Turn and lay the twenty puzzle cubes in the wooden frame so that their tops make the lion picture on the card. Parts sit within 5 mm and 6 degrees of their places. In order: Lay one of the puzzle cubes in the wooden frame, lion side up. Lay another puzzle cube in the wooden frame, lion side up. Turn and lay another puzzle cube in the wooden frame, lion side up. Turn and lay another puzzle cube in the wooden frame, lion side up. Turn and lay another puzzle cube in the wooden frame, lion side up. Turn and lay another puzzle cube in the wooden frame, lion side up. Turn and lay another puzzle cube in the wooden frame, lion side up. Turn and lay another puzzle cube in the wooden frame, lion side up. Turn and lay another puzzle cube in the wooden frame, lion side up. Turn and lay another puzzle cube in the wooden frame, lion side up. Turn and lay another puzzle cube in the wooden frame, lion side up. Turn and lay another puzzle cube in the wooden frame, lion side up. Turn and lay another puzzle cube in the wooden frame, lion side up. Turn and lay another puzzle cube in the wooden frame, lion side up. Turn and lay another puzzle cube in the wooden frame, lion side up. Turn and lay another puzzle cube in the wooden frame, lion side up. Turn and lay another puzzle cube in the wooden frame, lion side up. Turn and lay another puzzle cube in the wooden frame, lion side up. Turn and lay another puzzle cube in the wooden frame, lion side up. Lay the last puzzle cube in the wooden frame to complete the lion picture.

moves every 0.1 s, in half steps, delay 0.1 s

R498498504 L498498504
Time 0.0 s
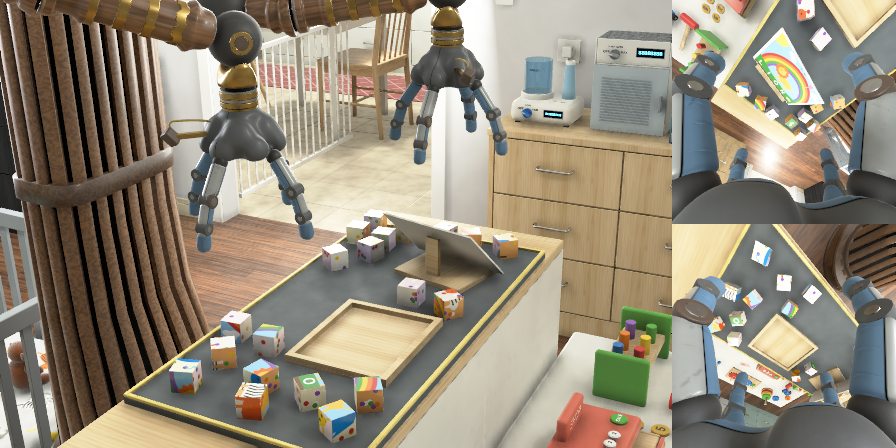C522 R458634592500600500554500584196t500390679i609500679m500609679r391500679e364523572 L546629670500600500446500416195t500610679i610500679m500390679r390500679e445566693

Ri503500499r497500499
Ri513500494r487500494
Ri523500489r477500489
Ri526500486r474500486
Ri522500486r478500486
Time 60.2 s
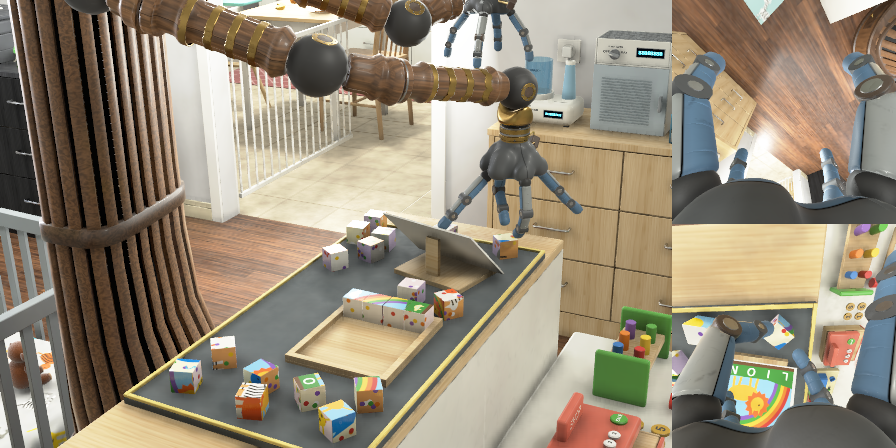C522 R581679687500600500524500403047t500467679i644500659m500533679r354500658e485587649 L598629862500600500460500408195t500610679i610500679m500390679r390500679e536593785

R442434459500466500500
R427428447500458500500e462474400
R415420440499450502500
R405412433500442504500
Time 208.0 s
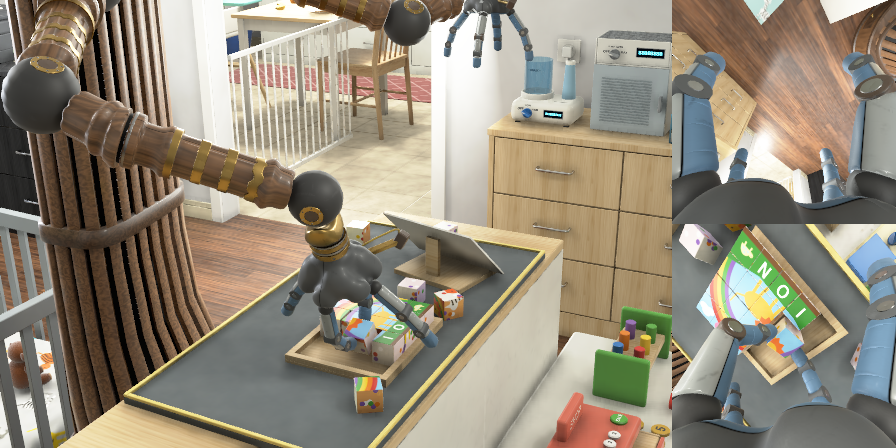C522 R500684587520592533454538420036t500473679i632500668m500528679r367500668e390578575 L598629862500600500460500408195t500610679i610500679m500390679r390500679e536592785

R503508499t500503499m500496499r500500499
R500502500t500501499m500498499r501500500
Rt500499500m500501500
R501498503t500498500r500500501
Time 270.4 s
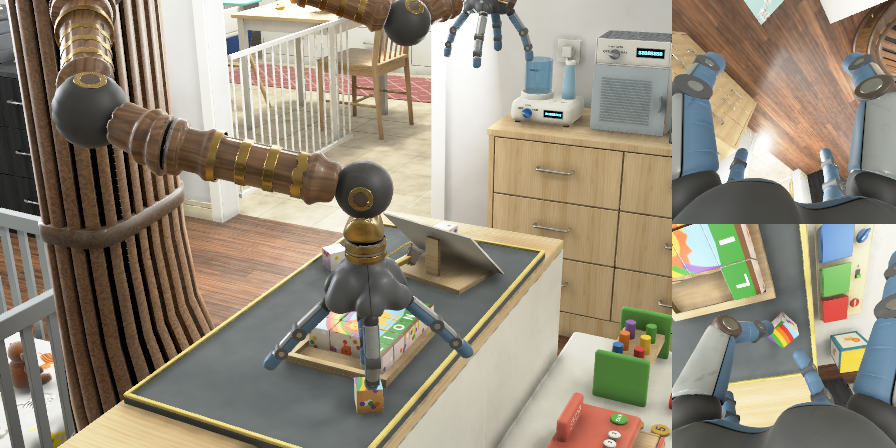C522 R503683552500600500505500400048t500466679i646500657m500534679r354500657e405585579 L598629862500600500460500408195t500610679i610500679m500390679r390500679e536592785

R499522502t500504500m500497500
R499512502t500509500m500491500
R497506503t500502499m500497499
Rt500504498i496500504m500494498r505500504
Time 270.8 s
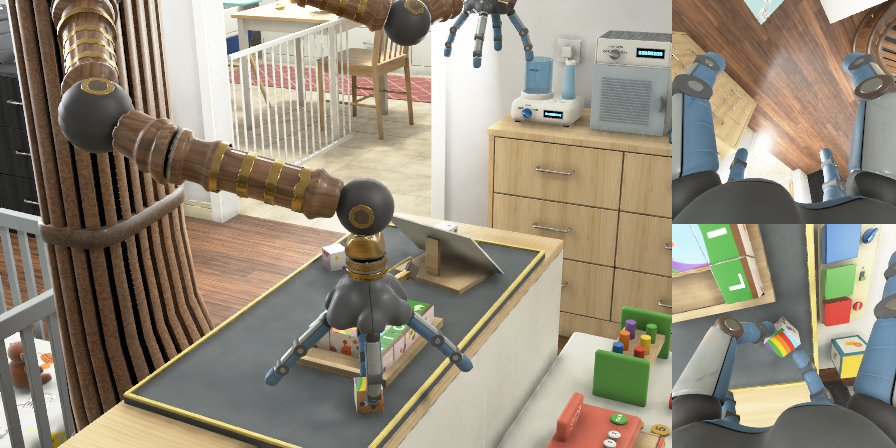C522 R503688552500600500506500400042t500470679i646500657m500531679r354500657e406587580 L598629862500600500460500408195t500610679i610500679m500390679r390500679e536592785

Rt500504498i493500506m500494497r507500506
R499498502i493500506r508500506
Rr507500506
R499492502i495500504r507500505
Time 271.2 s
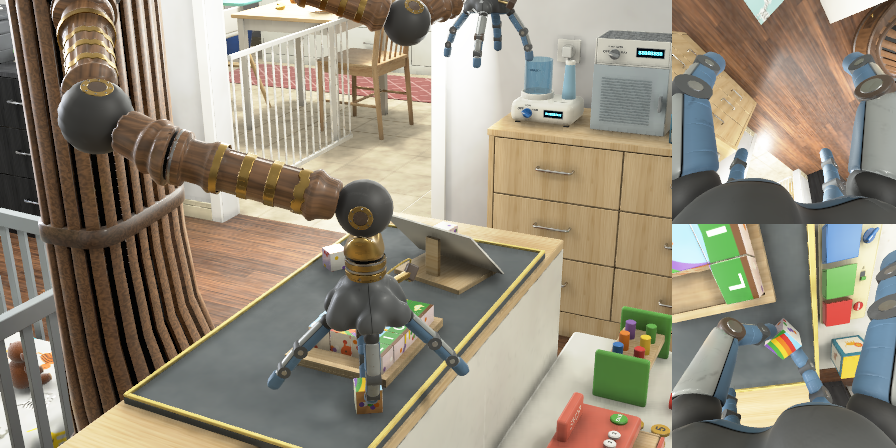C522 R503688552500600500506500400036t500473679i640500663m500528678r361500663e406587580 L598629862500600500460500408195t500610679i610500679m500390679r390500679e536592785

R499468502i495500503r506500504
R497442501500496500500
R496430505500484500500i497500502r502500501e497462488
R494434508502470501500i497500502e503460488
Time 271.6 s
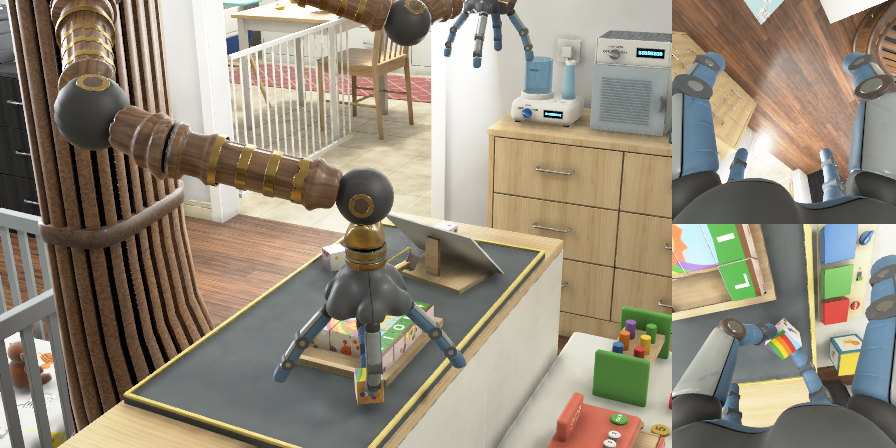C522 R503680553500600500509500400036t500472679i634500667m500528679r368500668e403582578 L598629862500600500460500408195t500610679i610500679m500390679r390500679e536592785

R494458513505444504500e513474495
R495486520508422506500e523488502
R494498524507412508500e527492503
R495498522506410507500e527488503
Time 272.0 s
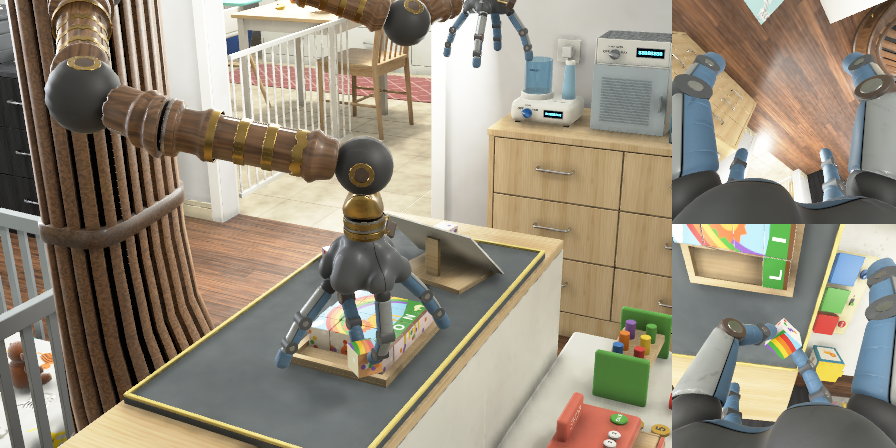C522 R502673556497600503554504416036t500472679i632500668m500528679r368500668e405577577 L597629862500600500460500408195t500610679i610500679m500390679r390500679e536592785

R493498525505410509500e529488504
R493498525503408508500e527486503
R493498525500408509500e525482503
R493496525500410511500e525482503
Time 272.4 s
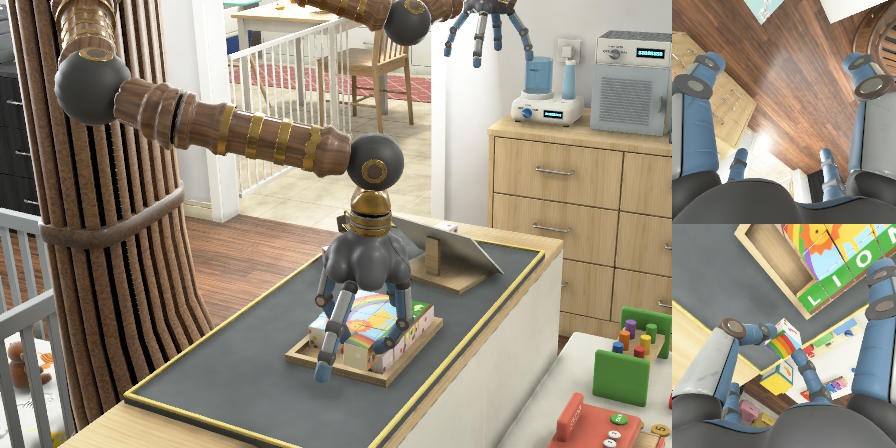C522 R501673561489599500595510471036t500472679i632500668m500528679r368500668e408573576 L598629862500600500460500408195t500610679i610500679m500390679r390500679e536592785

R492498527498410510500e523484502
R490498526497408507500e512480499
R490498526497408507500e505480498
R489498526494410508500e503478497
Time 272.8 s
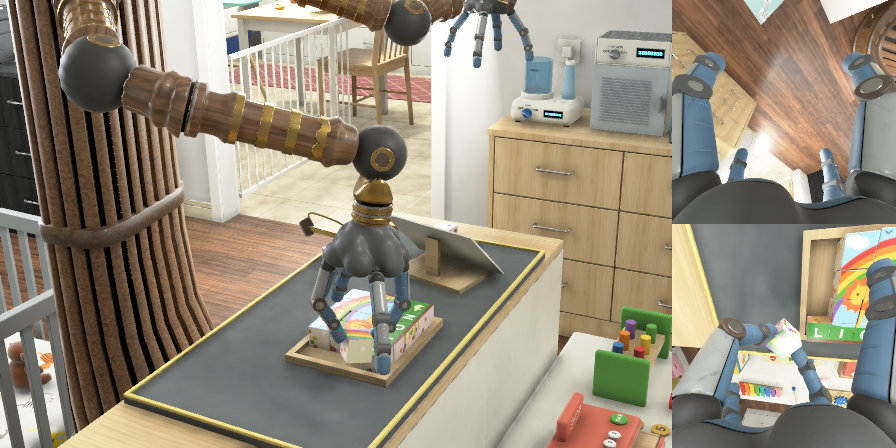C522 R499673566486598489590517539036t500472679i632500668m500528679r368500668e409569576 L598629862500600500460500408195t500610679i610500679m500390679r390500679e536592785

R489498526493412506500e494474495
R488500527494410504500e485474493
R486498527492410503500e484468493
R487498525491410500500e477466492
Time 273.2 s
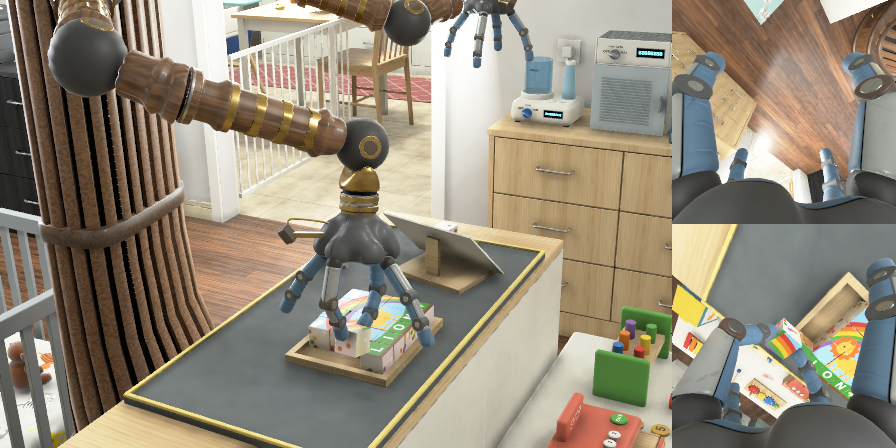C522 R497673571494597476544524587036t500473679i632500668m500528679r368500668e405561574 L598629862500600500460500408195t500610679i610500679m500390679r390500679e536592785

R487498525492410499500
R485498524492410499500
R484500521493410497500
R487500520495410496500e457464494
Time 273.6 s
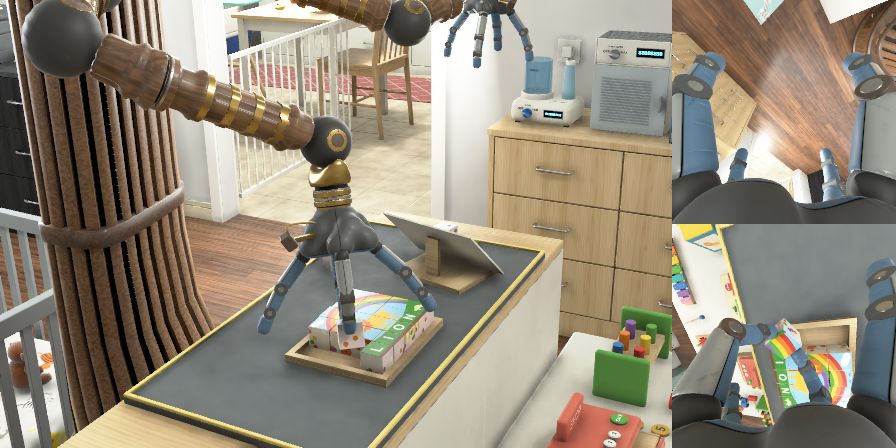C522 R495673576513595472478530593036t500473679i632500668m500528679r368500668e396554572 L598629862500600500460500408195t500610679i610500679m500390679r390500679e537593785

R485502519496412494500e462460496
R487502518497418492500
R490502513499436493500
R492506507500458496500
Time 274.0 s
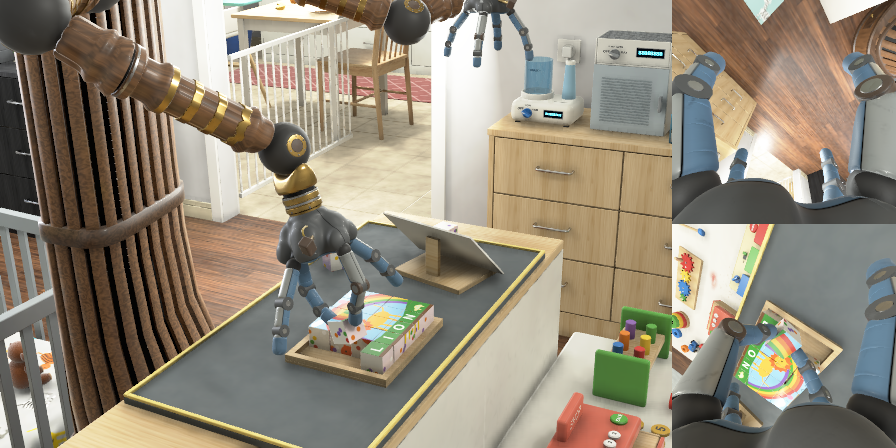C522 R494674581532593483428535560036t500473679i632500668m500528679r368500668e388546571 L597629862500600500460500408195t500610679i610500679m500390679r390500679e536592785

R497502503502480496500
hold
hold
hold
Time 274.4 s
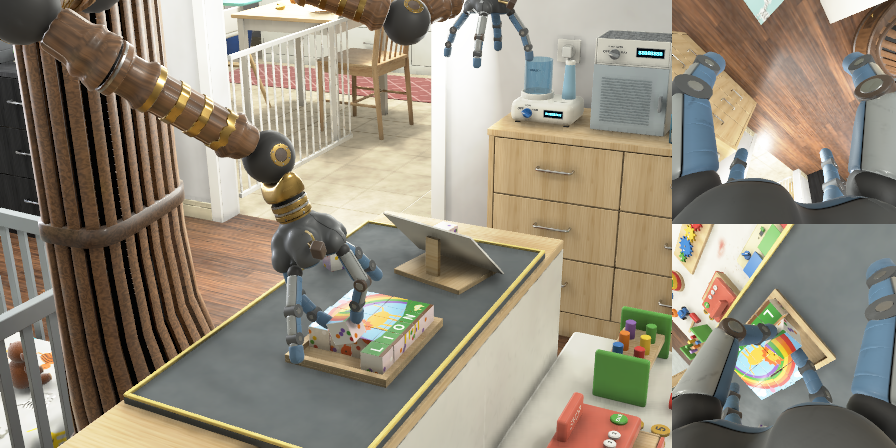C522 R493674582536593489421537549036t500473679i632500668m500528679r368500668e387545571 L598629862500600500460500408195t500610679i610500679m500390679r390500679e536592785

R497498501500500500500
hold
hold
R497506501500498500500
R497516501503498499500
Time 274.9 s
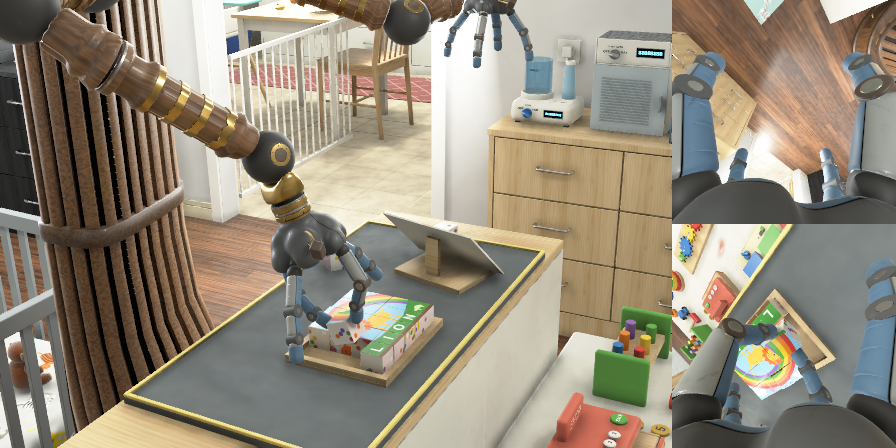C522 R493675582536593489421536549036t500473679i632500668m500528679r368500668e387545571 L598629862500600500460500408195t500610679i610500679m500390679r390500679e536592785

R498524504
R501526507
R505522509
R506516507
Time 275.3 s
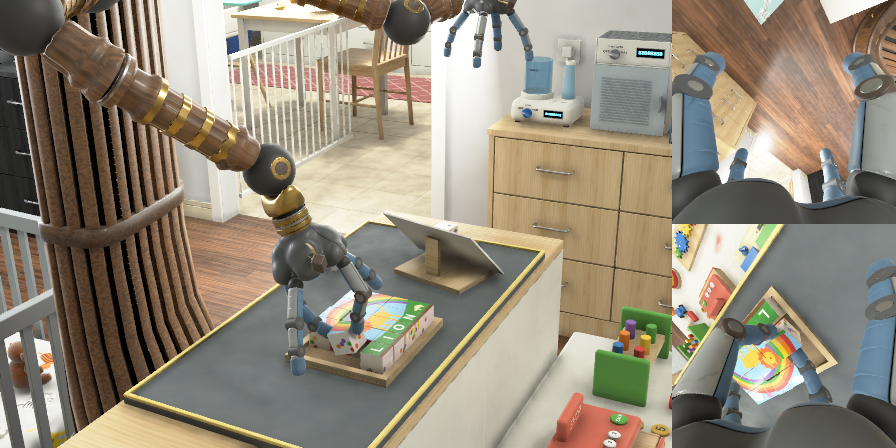C522 R494680583536593490421536549036t500473679i632500668m500528679r368500668e388550571 L598629862500600500460500408195t500610679i610500679m500390679r390500679e536592785

R503514503498498499500
R500512500
R497508501m499496499
R497506501 L497498501
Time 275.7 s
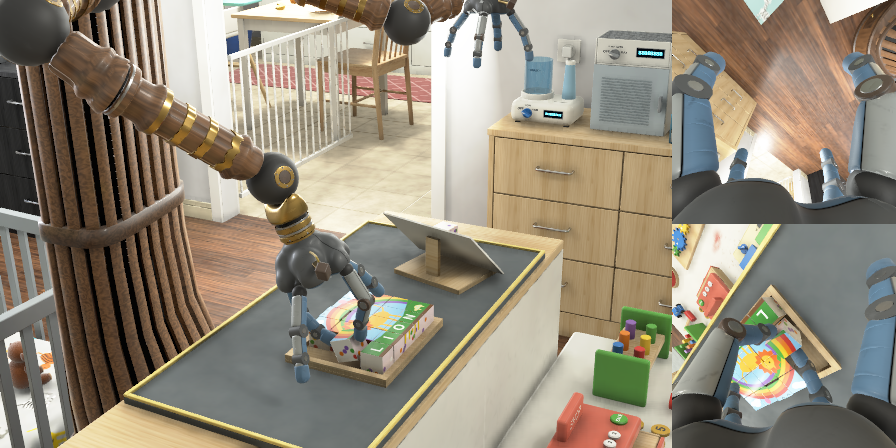C522 R494683583536593490420536548037t500473679i632500668m500529679r368500668e389553571 L598629862500600500460500408195t500610679i610500679m500390679r390500679e536592785

R499506502
R499504502t500503499
R499502502t500501500m500499500
R497500501t500499500m500501500
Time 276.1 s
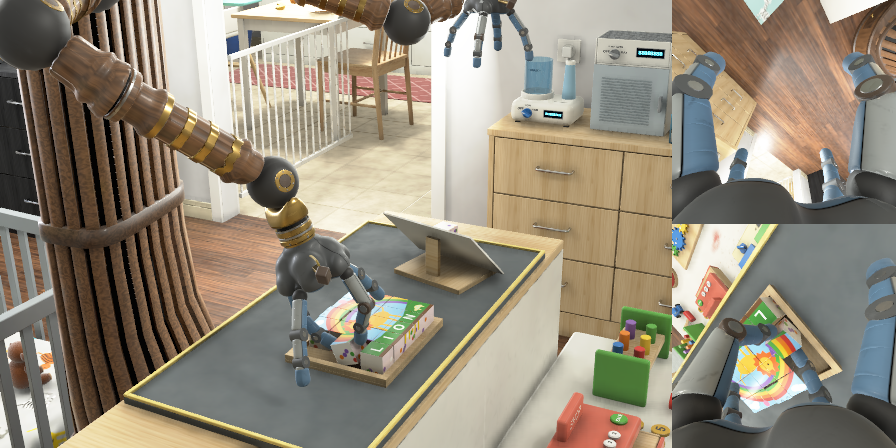C522 R495685583536593490420537548037t500473679i632500668m500529679r368500668e389554571 L598629862500600500460500408195t500610679i610500679m500390679r390500679e536592785

R497500503t500498500
Rt500498499m500502499
Rt500497500m500503500
Rt500497500
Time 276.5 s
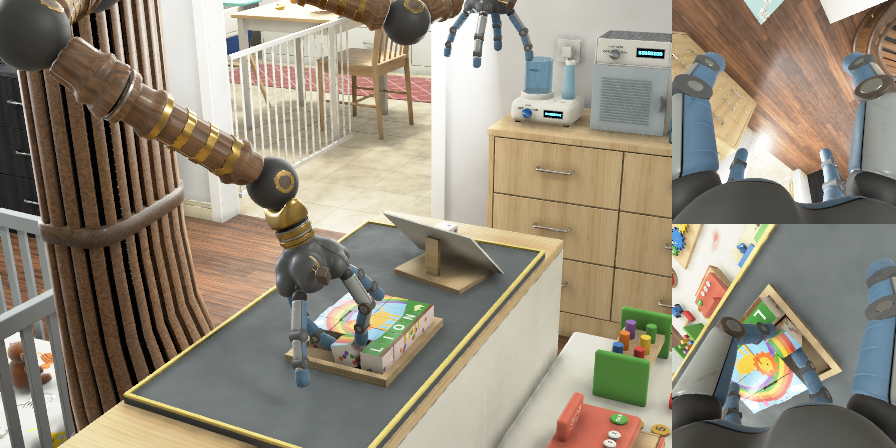C522 R494685583536593490420537548042t500470679i632500668m500531679r368500668e389554571 L598629862500600500460500408195t500610679i610500679m500390679r390500679e536592785

Rm500502500
hold
Rt500499500i503500498r497500498
Ri508500494r492500494
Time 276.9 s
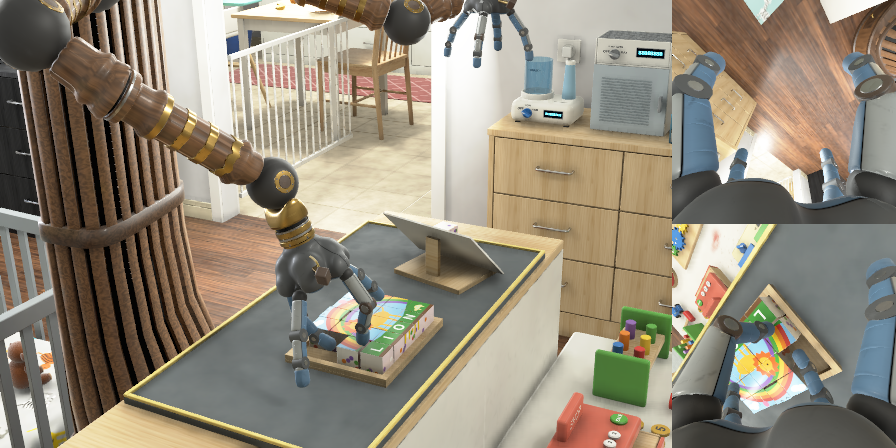C522 R494685583536593490420537548045t500468679i632500668m500533679r368500668e389554572 L598629862500600500460500408195t500610679i610500679m500390679r390500679e536592785

R500498500i511500492r490500493
R503498499i510500492r491500494
R506498496i507500495r493500495
R511496494i504500497r496500497
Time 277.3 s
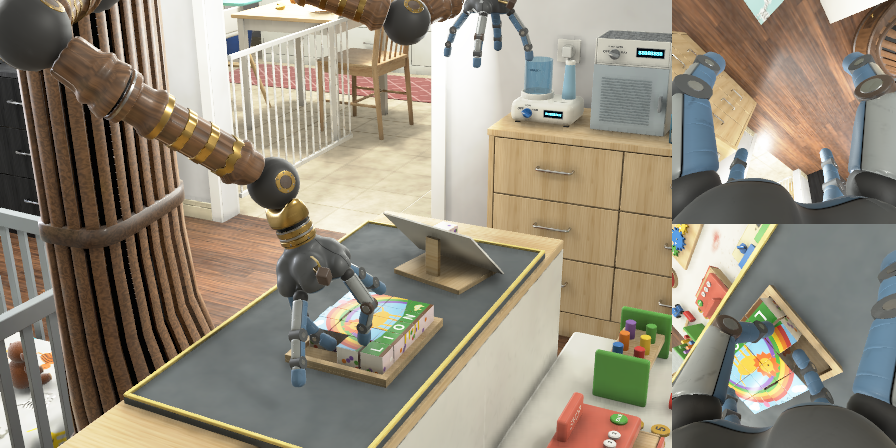C522 R495685582536593490421537548046t500467679i643500660m500533679r356500660e390554572 L598629862500600500460500408195t500610679i610500679m500390679r390500679e536592785

R512496492i502500498r498500498
R511498494
R508500497
R503498499i505500496r497500497
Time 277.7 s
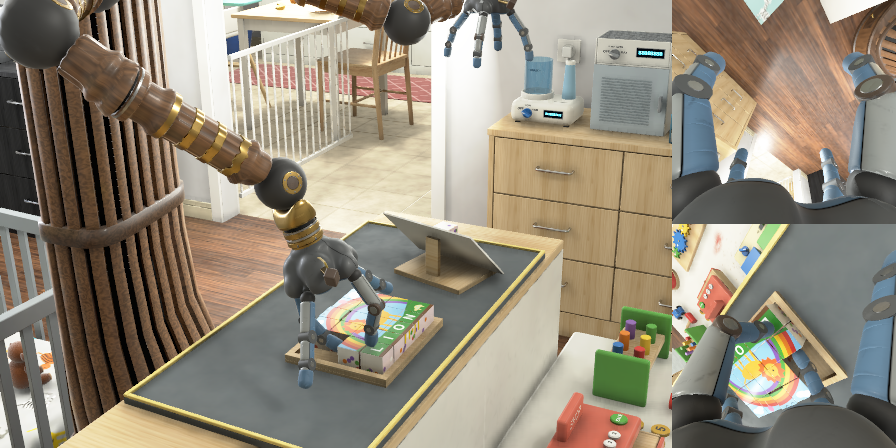C522 R498685581536593490420536548047t500467679i641500662m500533679r357500660e393553572 L598629862500600500460500408195t500610679i610500679m500390679r390500679e536592785

R500498500i505500496
hold
hold
hold
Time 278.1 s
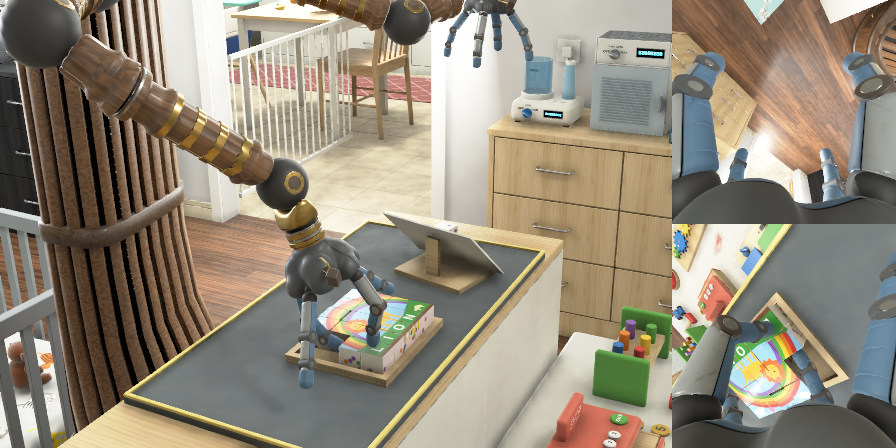C522 R498685581536593490420536548047t500467679i646500658m500534679r357500660e393553572 L598629862500600500460500408195t500610679i610500679m500390679r390500679e536592785

R497498501
R495494502
R495474502
R496450505
R496426523501504503500
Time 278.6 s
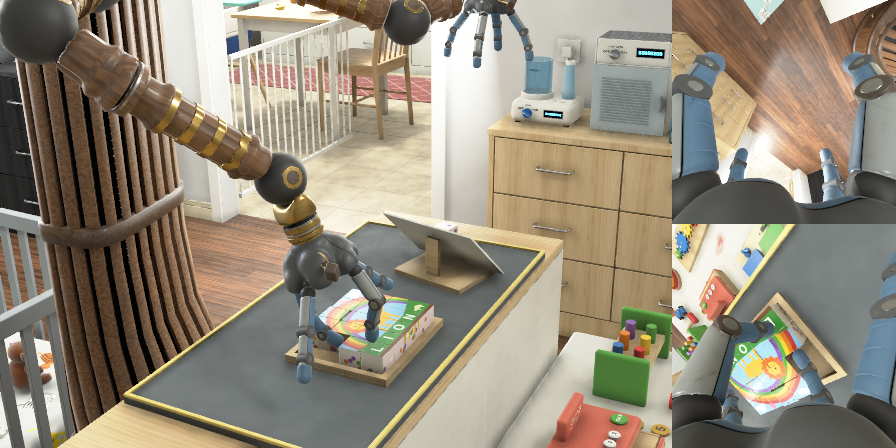C522 R498681581536593490421537548047t500467679i646500658m500534679r357500660e392552572 L598629862500600500460500408195t500610679i610500679m500390679r390500679e536592785

R497412545502508505500
R498420578503512508500
R498440607504516511500
R499468620505518513500
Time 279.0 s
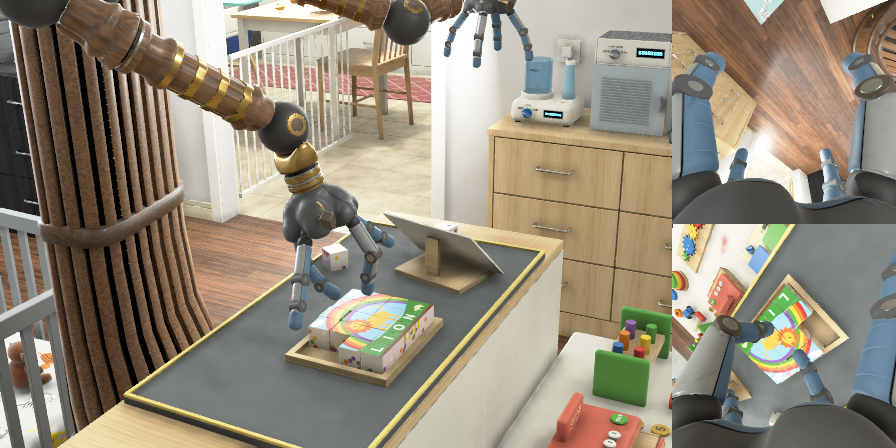C522 R497663596531594488424532556047t500467679i646500658m500533679r356500660e394538572 L597629862500600500460500408195t500610679i610500679m500390679r390500679e536592785

R497490624505520513500e580512512
R496500625507520514500e587522515
R496500625507520514500e589522516
R494498625507520514500
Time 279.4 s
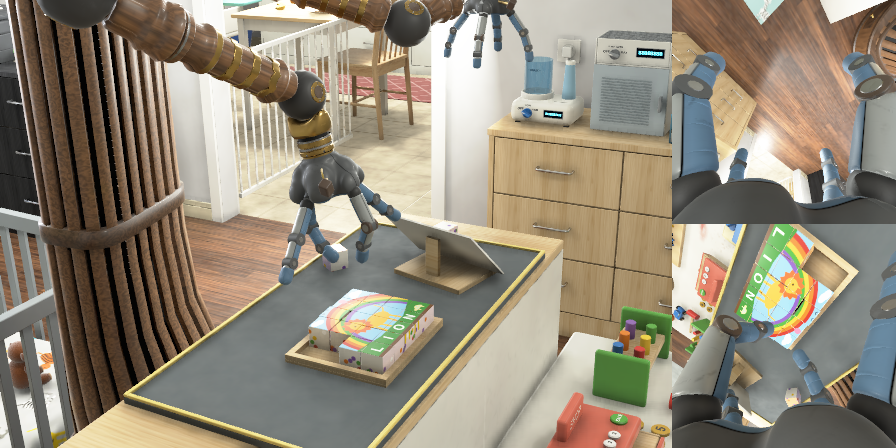C522 R497662620521597488430523567047t500467679i646500658m500533679r356500660e406540574 L598629862500600500460500408195t500610679i610500679m500390679r390500679e537593785

R494500625508520512500
R495512623508520512500
R495524623508520510500e593556537
R496540621508520510500e592566544
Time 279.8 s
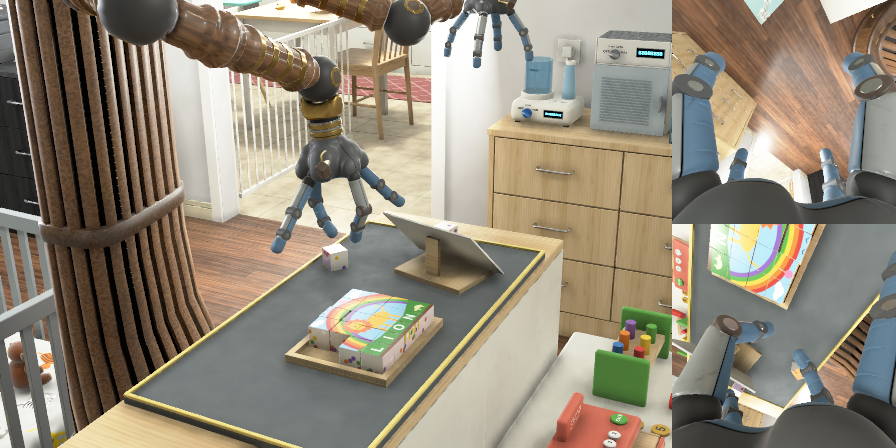C522 R496664650510599492442513580047t500467679i646500658m500533679r356500660e430551581 L598629862500600500460500408195t500610679i610500679m500390679r390500679e536592785

R494550620510522511500e585578549
R493556618511520509500e577582554
R493554609509518509500
R494542583506514505500
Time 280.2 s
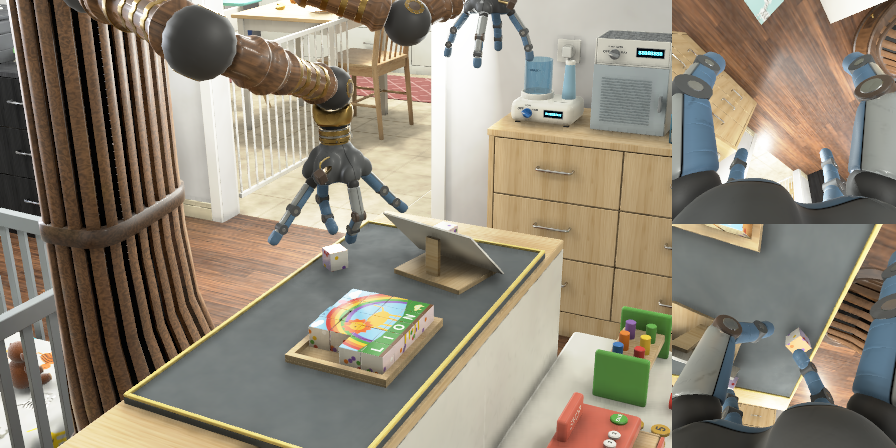C522 R495675673502600497453504588047t500467679i646500658m500533679r356500660e444564589 L598629862500600500460500408195t500610679i610500679m500390679r390500679e536592785

R496528553505510502500
R496514524
R497504507
hold
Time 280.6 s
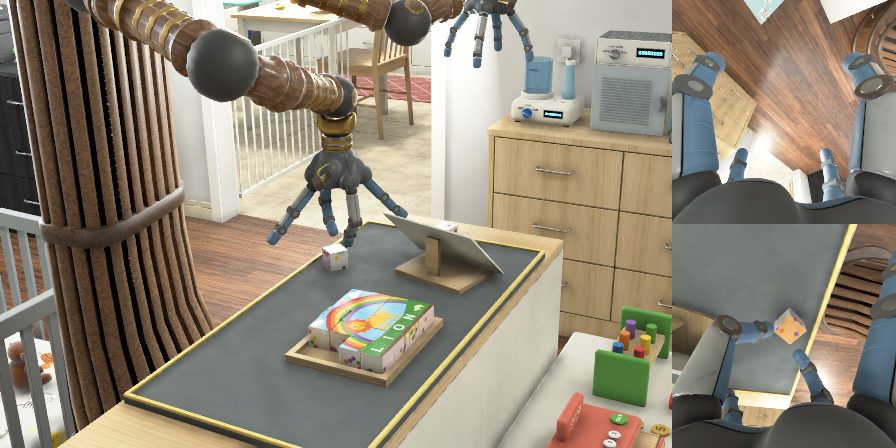C522 R495680684500600500459500591047t500467679i646500658m500533679r356500660e451574596 L598629862500600500460500408195t500610679i610500679m500390679r390500679e536592785

hold
hold
hold
R497498497
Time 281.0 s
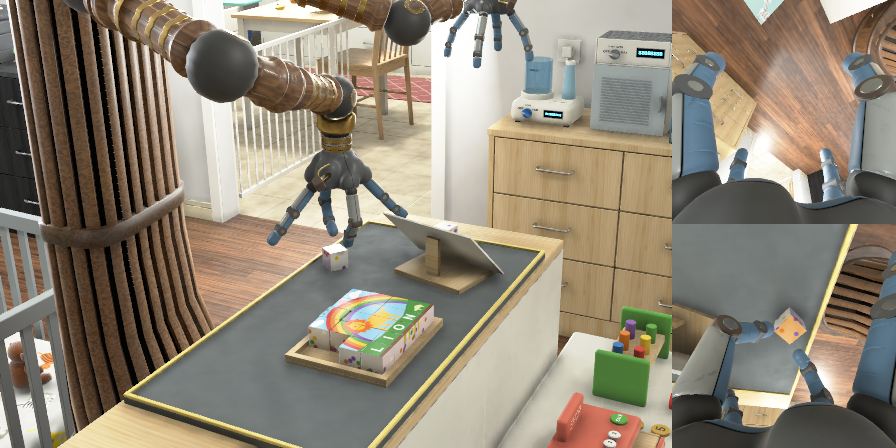C522 R495681684500600500458500591047t500467679i646500658m500533679r356500660e451574596 L598629862500600500460500408195t500610679i610500679m500390679r390500679e536592785

hold
hold
hold
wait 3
R494518499
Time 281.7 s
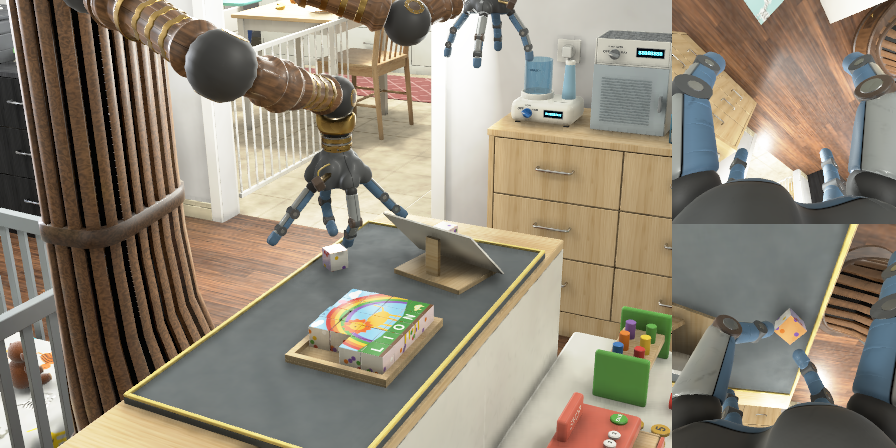C522 R495680683500600500458500591047t500467679i646500658m500533679r356500660e451574596 L598629862500600500460500408195t500610679i610500679m500390679r390500679e536592785

R491534500
R493534501
R496526500t500503500m500497500r498500498
R498516499t500509500m500491500
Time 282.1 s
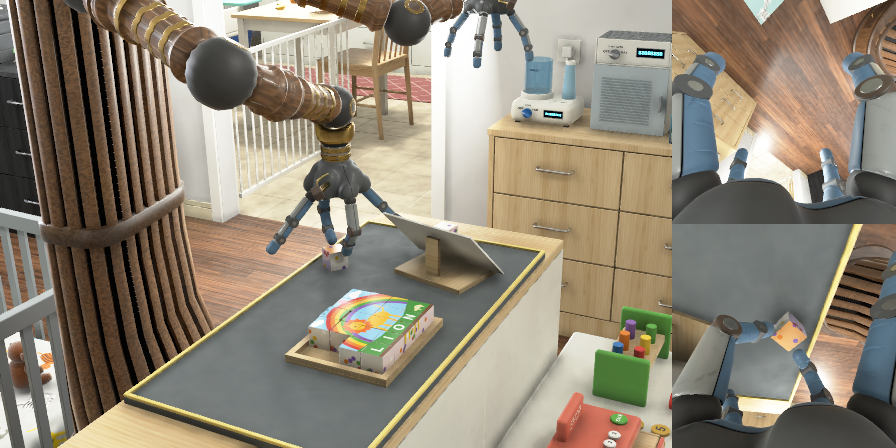C522 R494687684500600500458500591047t500467679i646500658m500533679r356500660e450578597 L598629862500600500460500408195t500610679i610500679m500390679r390500679e536592785

Rt500502499m500498499
R498500499t500504499i497500502m500494498r499500499
Rt500503498i495500504m500495497r501500501
Ri493500506m500494498r502500502
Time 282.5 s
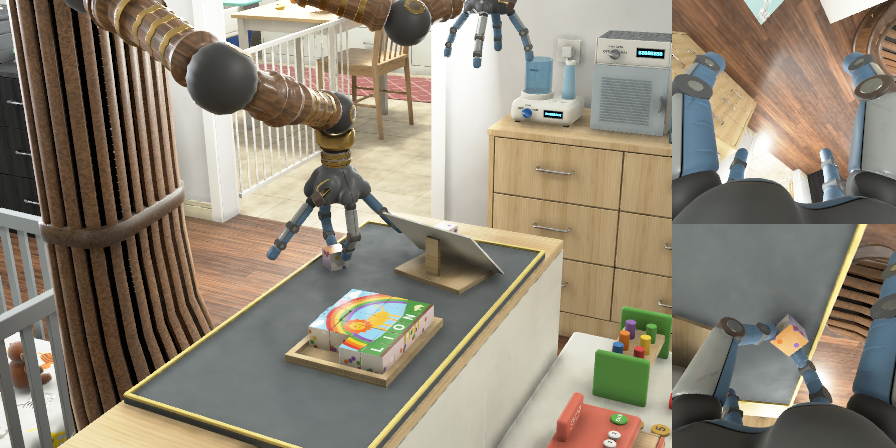C522 R494688684500600500458500591038t500472679i644500659m500529678r358500661e450579597 L598629862500600500460500408195t500610679i610500679m500390679r390500679e536592785

Ri492500506r502500502
R496494498i492500506r502500502
R496478498
R498458499i496500503
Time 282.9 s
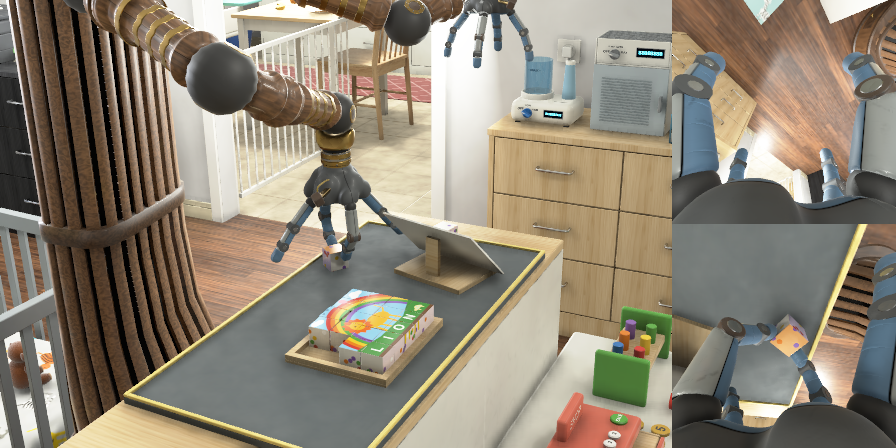C522 R494688684500600500458500591037t500472679i635500666m500528678r361500664e450578597 L598629862500600500460500408195t500610679i610500679m500390679r390500679e536592785

R498438499e504460491
R495422496500502500500e502452490
R494416480500514500500e484452477
R489418456501530503500r501500501e460454462
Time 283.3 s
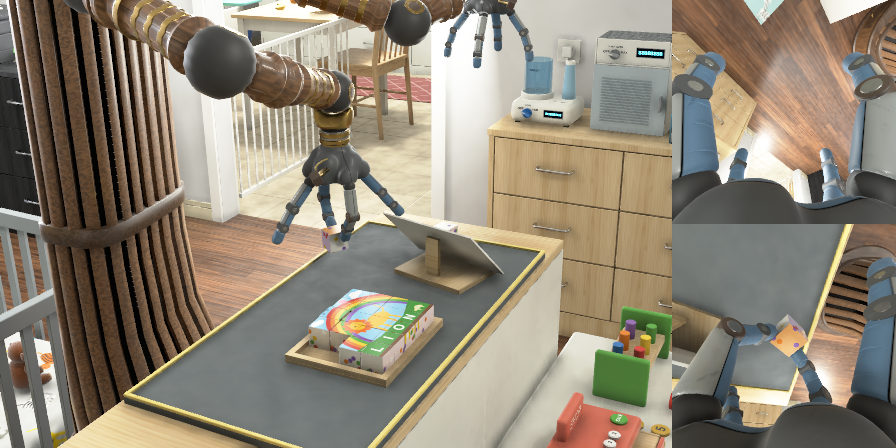C522 R494675683501600500459500591037t500472679i632500668m500528678r361500664e450571595 L598629862500600500460500408195t500610679i610500679m500390679r390500679e536592785

R481432421501552503500e426462445
R473450389499572502500e397474436
R470474372499582502500e384490441
R471492371501586503500e380502450
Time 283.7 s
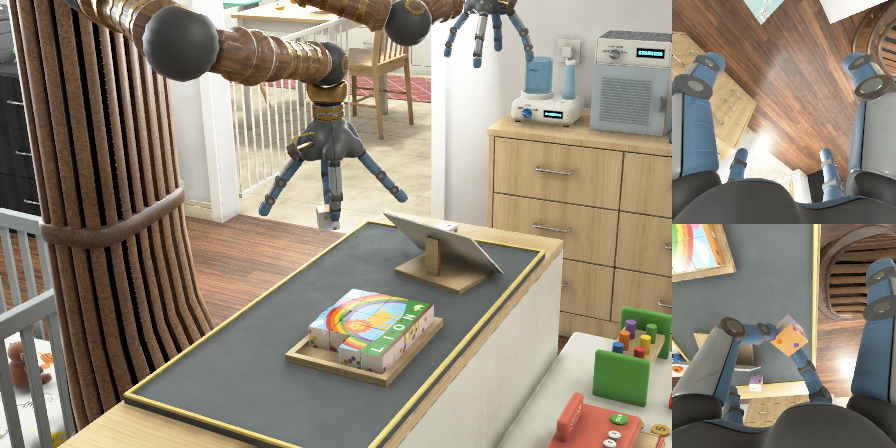C522 R490660664500600500503500600037t500472679i632500668m500528678r362500665e427562581 L598629862500600500460500408195t500610679i610500679m500390679r390500679e536592785

R471500371501586503500e382504460
R471500371499586502500e387502469
R471500371499586502500
R472500373499584502500
